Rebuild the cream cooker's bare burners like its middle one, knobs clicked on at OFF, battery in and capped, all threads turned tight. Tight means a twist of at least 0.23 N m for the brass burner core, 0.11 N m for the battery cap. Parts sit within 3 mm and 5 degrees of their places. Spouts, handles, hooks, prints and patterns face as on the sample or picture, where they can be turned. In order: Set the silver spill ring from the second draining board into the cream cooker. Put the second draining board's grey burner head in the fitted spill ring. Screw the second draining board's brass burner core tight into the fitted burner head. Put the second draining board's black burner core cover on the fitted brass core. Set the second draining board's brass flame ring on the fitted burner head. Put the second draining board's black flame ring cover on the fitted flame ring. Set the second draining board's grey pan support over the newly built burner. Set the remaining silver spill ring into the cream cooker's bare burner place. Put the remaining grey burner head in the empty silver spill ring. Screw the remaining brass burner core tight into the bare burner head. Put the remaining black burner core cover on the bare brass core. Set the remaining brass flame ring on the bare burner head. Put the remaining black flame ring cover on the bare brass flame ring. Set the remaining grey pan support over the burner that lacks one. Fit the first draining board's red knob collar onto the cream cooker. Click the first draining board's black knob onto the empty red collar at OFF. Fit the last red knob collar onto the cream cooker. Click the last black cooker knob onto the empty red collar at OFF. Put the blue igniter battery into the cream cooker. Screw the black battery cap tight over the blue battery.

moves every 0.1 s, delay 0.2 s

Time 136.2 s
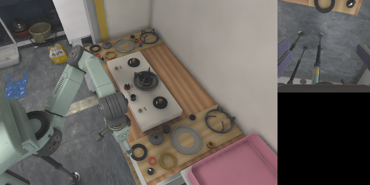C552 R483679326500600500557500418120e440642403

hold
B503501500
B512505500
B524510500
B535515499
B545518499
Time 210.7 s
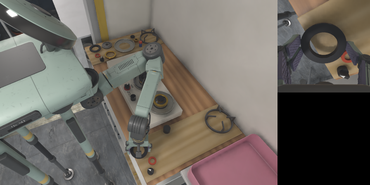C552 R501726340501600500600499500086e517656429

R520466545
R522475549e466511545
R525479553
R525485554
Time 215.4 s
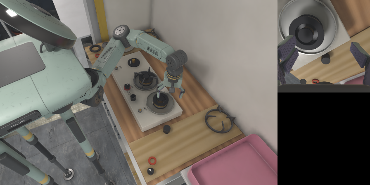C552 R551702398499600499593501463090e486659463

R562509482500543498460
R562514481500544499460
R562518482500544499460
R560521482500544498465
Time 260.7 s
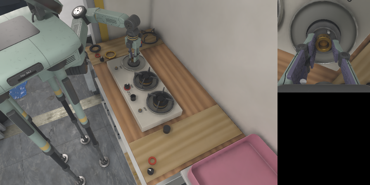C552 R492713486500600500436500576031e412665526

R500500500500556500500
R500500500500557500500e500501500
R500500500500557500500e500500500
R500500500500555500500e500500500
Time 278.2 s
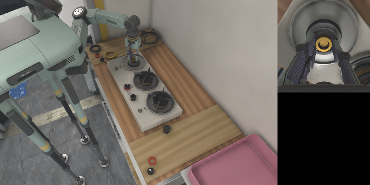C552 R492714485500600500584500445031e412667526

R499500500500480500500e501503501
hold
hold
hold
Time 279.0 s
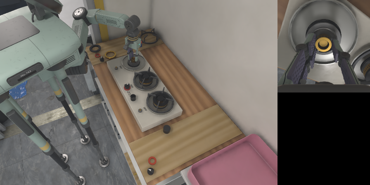C552 R492714485500600499578500437031e412666526

hold
hold
hold
hold
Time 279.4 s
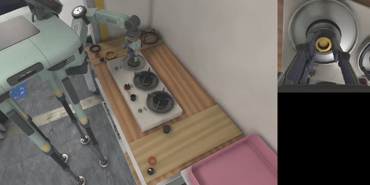C552 R492714485500600499567500426031e412665526

hold
R500500500500500500500
hold
hold
hold
R500500500500500500514
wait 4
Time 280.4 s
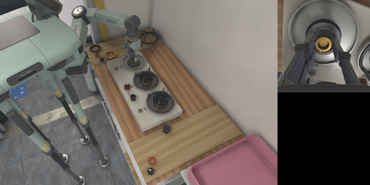C552 R492714485500600499567500426044e412665526

hold
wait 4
R500496500500501500500
R500495500
hold
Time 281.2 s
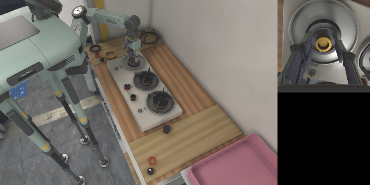C552 R492713485500600499567500426045e412665526

hold
R499485504500500500505
R499472511501498500500
R498476531501490500500
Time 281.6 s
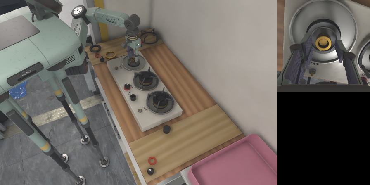C552 R492710486500600499567500425046e412663525

R497488552500481501500e477485494
R496499563500473500500e474481492
R496505566500466500500e479486493
R496511566501463500500e486497497
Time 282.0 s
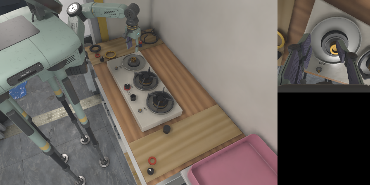C552 R491704508500600500586500449050e404657523

R497514565501462500500
R497516564501462500500
R496518564501462500500
R496520563501463500500
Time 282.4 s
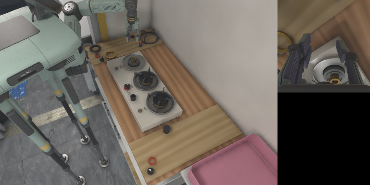C552 R489709532499600499600501496050e400657523

R497522562501463500500
R497524562502462500500
R497525558502464500500
R498525547502471500500
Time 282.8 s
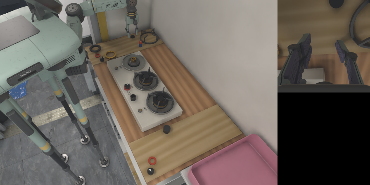C552 R487719562499600499584501554050e405661524

R499523532501479500500
R500514516501488500500
hold
hold
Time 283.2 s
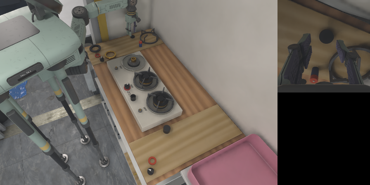C552 R487726574499600499567501575050e411666526

hold
hold
hold
R500501500
R500503500
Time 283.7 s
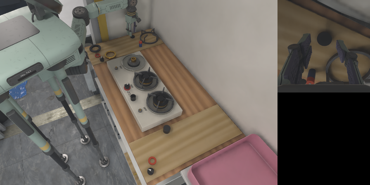C552 R487726574499600500567501574050e411666526

hold
hold
hold
R502509499500501499500
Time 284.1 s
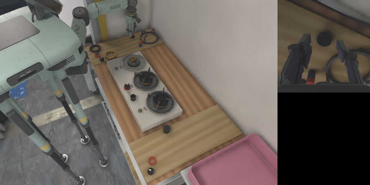C552 R487727574499600500567500574050e411666526

R503517499
R502518500
R501513500
R500507500
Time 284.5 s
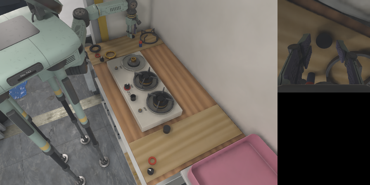C552 R488732574500600500567500574050e410669526

hold
hold
hold
R500499500500500500460
R500499500500500500460
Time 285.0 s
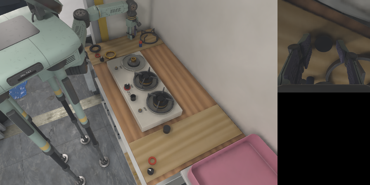C552 R488734574500600500567500574050e410670527

R500500500500500500460
R500500500500500500460
R500500500500500500465
hold
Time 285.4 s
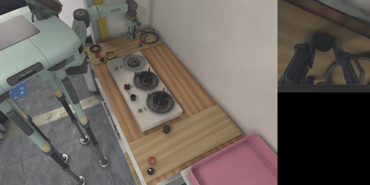C552 R488734574500600500567500574035e410670527

hold
hold
hold
hold
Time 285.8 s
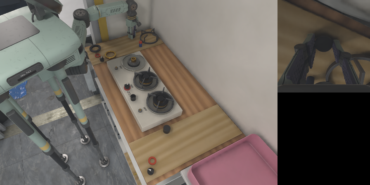C552 R488734574500600500567500574034e410670527

R500489493
R501478484
R502470467
R502470451
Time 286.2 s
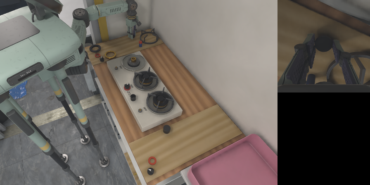C552 R488729571500600500567500574034e409667526

R503472443
R503474440
R503476438
R503478437
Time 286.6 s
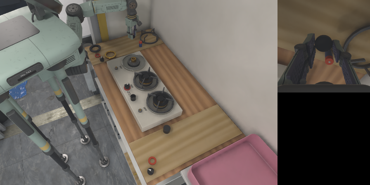C552 R489717548500600501567499574034e402658523

R503480439
R503481437e501492497
R503483436e506499501
R504486436e510495500
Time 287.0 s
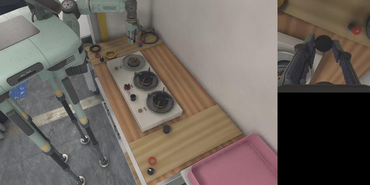C552 R490709521500600501567499574034e400652521

R504490436e515491499
R503495438e521504504
R503506452e520512507
R502514467499500500500e516509505
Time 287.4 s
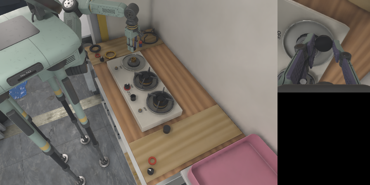C552 R491704494500600501567499574034e405650521

R501511484
R501504494
hold
hold
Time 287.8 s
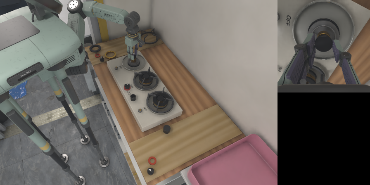C552 R492708485500600500567500574034e409652522

hold
R500502500
R500505500
R500506500
R500505500
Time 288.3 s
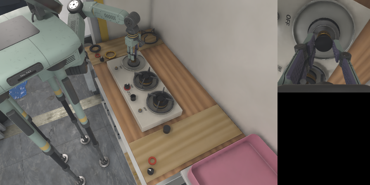C552 R492710485500600500567500574034e410653522

R500505500
R500505500
hold
R500500500
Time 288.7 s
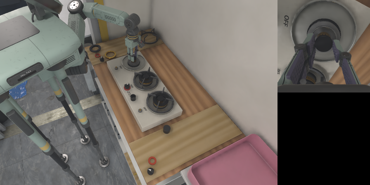C552 R492711485500600500567500574034e410654523

R500499500
hold
hold
R500499500
hold
R500499500500500500514
R501499500
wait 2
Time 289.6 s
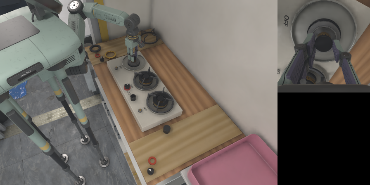C552 R492711485500600500567500574038e410654523

hold
hold
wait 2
R497487502500500500540
R492476506500499500540
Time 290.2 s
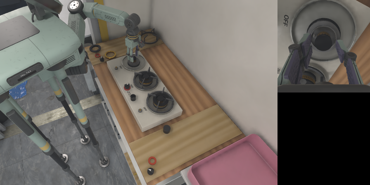C552 R492711485500600500567500574049e410654523

R476480519500495500540
R459494532500490500540
R451507539500485500535
R451516539500481501500
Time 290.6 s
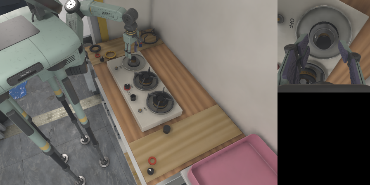C552 R485704491500600500564500577067e397653520

R452523537500479501500
R453528536500479501500
R455532535500480500500
R459535533500480500500
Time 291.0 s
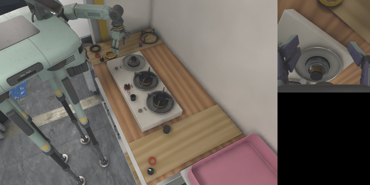C552 R465711507500600500540500592098e372660513

R470534524501483501500
R481530515501488501500
R491518507501494501500
hold
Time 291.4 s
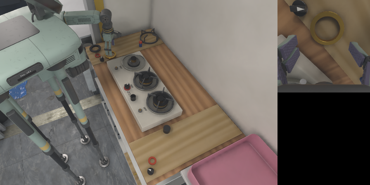C552 R449727520500600500513500599098e359668506

hold
R501499500500500500500
R500501500
R500510500
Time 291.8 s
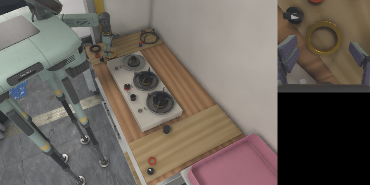C552 R448728520500600500511500599098e359668506

R500518500
R501519500
R501514500
R500507500
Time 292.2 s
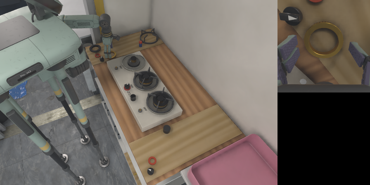C552 R448734520500600500511500599098e359671507

R499502500
hold
hold
R500500500500500500460
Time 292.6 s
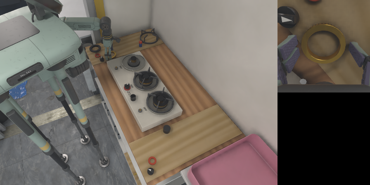C552 R448736520500600500511500599098e359672507

R500500500500500500460
R500500500500500500460
R500500500500500500460
R500500500500500500460
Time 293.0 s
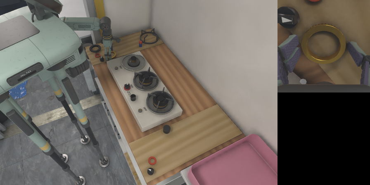C552 R448736520500600500511500599083e359672507

R500500500500500500490
R500500500500500500490
R500500500500500500490
hold
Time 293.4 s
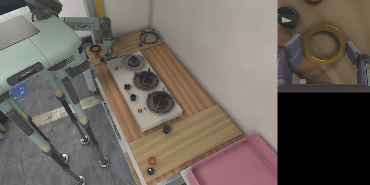C552 R448736520500600500511500599082e359672507

hold
hold
hold
R501487499
R504473497
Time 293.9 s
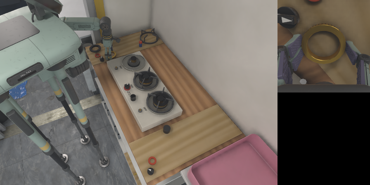C552 R448736520500600500511500599082e359672507

R513461490
R523455482
R532456475
R538461471
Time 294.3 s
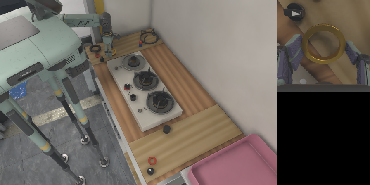C552 R452724517500600500511500599082e363664508

R542468468
R543474466
R545480465
R546487464e555490515
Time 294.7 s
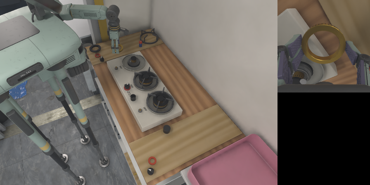C552 R470707502499600500511500599082e381652515

R545499465e558505517
R541512467e555507513
R526524480
R510528493
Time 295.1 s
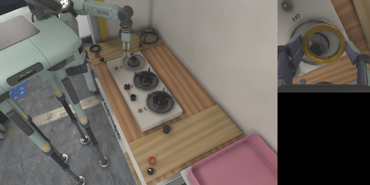C552 R487705489499600500511500599082e406650521

R501520499
hold
R499500501
hold
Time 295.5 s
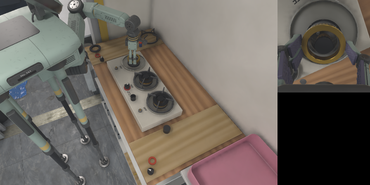C552 R492714485500600500511500599082e409653522

hold
hold
hold
hold
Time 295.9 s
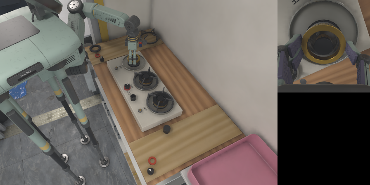C552 R492714486500600500511500599082e409653522

R500500501
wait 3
R499500500
R499503499
R500505499
R500505499
R500505500
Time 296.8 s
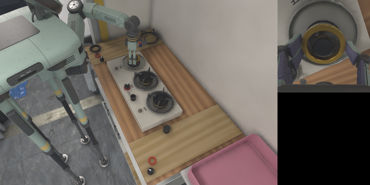C552 R492715486500600500511500599082e409653523

R500505500
R500503500
R500501500
hold
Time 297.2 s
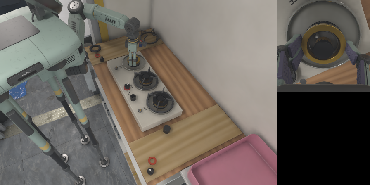C552 R492718486500600500511500599082e409654523

hold
R500501500500500500513
hold
hold
hold
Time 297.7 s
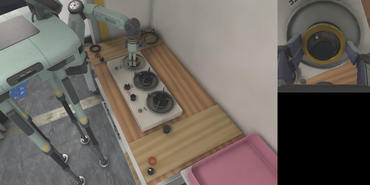C552 R492718486500600500511500599087e409654523

hold
hold
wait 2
R499488501500500500506
R495476503
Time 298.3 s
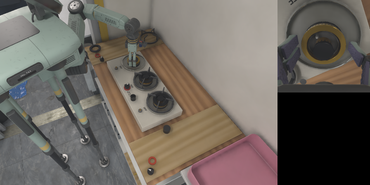C552 R492718486500600500511500599095e409654523

R481472513500502500500
R466476524500503500500
R456486532500504500500
R452497534500506500500
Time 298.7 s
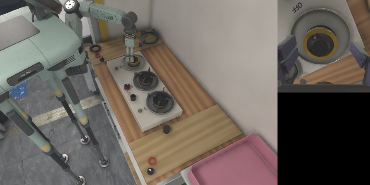C552 R484707491500600500513500599101e399652521

R451505535500506501500
R451509535500506501500
R452512534500506501500e450518478
R451514534500506501500e451508471
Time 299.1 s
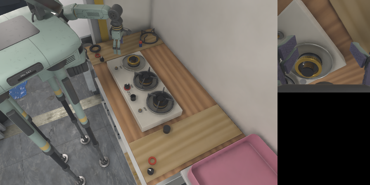C552 R464708506501600500522500598101e375661515

R453515534500506501500e457510472
R452517534500506501500
R453519534501506500500
R455519532501506500500
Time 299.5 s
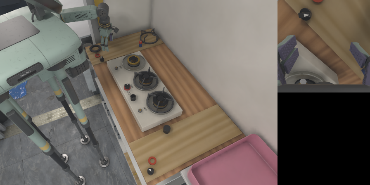C552 R443714520500600499531501595101e355668503

R455521532501505501500
R457524531500505501500
R466524524500505501500
R477521517501504501500
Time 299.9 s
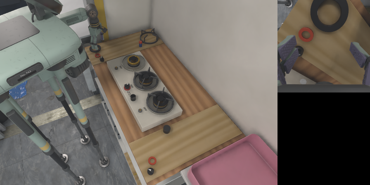C552 R422725535501600499539501592101e344677493

R489512509
hold
hold
hold
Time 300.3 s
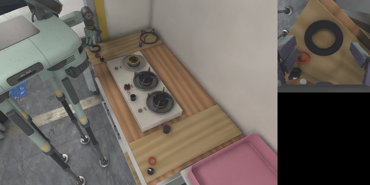C552 R417729539500600500542500591101e342680490

hold
hold
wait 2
R500508500
R500516500
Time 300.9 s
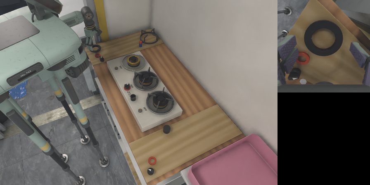C552 R417729539500600500542500591101e342680490

R500517500
R500512499
R500506499
hold
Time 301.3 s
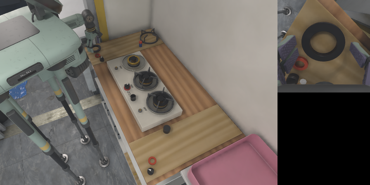C552 R417735538500600500542500591101e342683490

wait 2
R500500500500500500460
R500500500500500500460
R500500500500500500460
R500500500500500500460
